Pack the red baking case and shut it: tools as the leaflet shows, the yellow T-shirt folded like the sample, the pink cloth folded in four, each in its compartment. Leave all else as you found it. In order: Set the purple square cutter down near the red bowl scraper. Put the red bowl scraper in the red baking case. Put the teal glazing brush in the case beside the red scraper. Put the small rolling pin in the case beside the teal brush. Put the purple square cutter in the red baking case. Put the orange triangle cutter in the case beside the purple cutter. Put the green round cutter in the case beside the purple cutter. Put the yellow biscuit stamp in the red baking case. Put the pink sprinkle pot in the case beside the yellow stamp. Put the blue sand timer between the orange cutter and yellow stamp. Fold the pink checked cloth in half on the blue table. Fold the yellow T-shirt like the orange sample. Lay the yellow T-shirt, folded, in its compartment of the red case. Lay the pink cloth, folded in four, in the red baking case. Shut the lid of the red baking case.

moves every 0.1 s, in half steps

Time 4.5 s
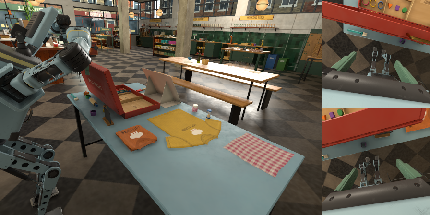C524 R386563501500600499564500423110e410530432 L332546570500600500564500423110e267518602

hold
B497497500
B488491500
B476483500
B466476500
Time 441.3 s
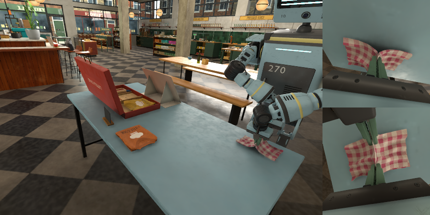C524 R653638451474594478436500577003e615550506 L640639440526594522436500577003e691548412

R500462500e492474497 L500460500
R501464502 L501462502
R500460500 L497460499
R500462500 L499462498
R498462501 L499462498500498500500
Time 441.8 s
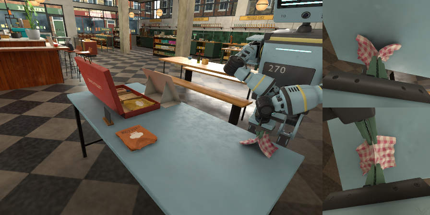C524 R653626451474594478436500577003e612544506 L640626440527594522436500577003e692541409

R498462501500498500500 L497462499
R498464501 L497462499500498500500
R497462499500496500500e491470500 L496462497500496500500
R496462500e491468500 L496464497
R498470501 L497470499502498499500
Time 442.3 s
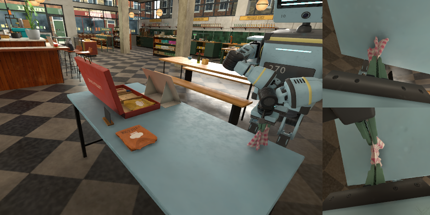C524 R652616451474594477434500575003e609536506 L639617440526594522434500575003e693535406

R498480501502498499500 L497480499
R500492500 L499492498
R500498500 L499498498
hold
hold
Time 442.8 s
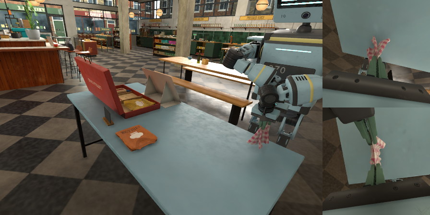C524 R652613451475594477433500574003e609535507 L639613439526594523434500575003e694533406

hold
hold
hold
R495494498498494501500 L494494496498492501500
R487488497498486501500 L487488493498484501500
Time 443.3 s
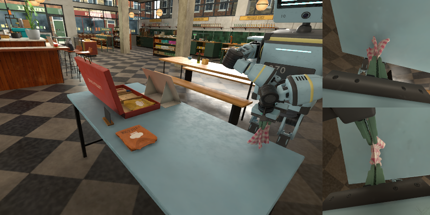C524 R651612451475594476432500573003e608534507 L639612439525594523432500573003e694533406

R476486496500480500500 L483486488499478503500
R471488496502474499500 L481488485501474502500
R467490496501472502500 L479488484501474502500e504490498
R466488495502472504500 L479488486501474502500
R466488495502472504500 L479488486501472502500
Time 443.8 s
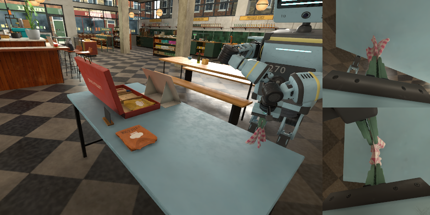C524 R644608449480594471416499555003e602529513 L633608435518594528417499555003e695531405

R466490495501474502500 L481492485501472502500
R465490493501474502500 L481490485502474504500
R464490491502472504500 L479490486502474504500
R464490491502472504500 L479492486502472504500
R464490491502474504500e488478517 L479492486502472504500
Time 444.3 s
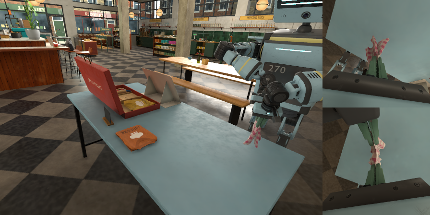C524 R634606447486594468405496531003e598525520 L628606431507594533405496532003e697531403

R462492490502474504500 L479492484500474504500
R461494488500474504500 L479492484500474504500
R462494488500474504500 L479492484501472506500
R462494488501474506500 L479494486501474506500
R462494488501474506500 L479494486501474506500
